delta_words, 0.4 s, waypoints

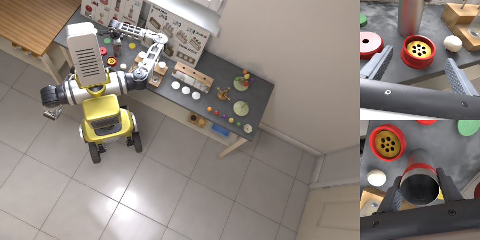R -194 1634 1031, 0 100 0, -26 0 97, 53. L -268 1691 934, 74 38 56, 60 0 -80, 86. Base. Camera 1734, 13 94 31, 99 -14 0

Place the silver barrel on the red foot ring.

R left 2 up 37 near 5 ccw 11 close 14 L right 0
